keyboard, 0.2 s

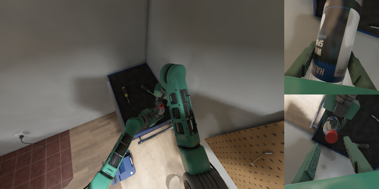R 118 550 259, 0 100 0, -94 0 35, 56. L 129 731 266, 76 41 50, -55 0 83, 66. Base. Camera 861, 0 87 49, 100 0 0

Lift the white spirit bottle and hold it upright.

L> x4
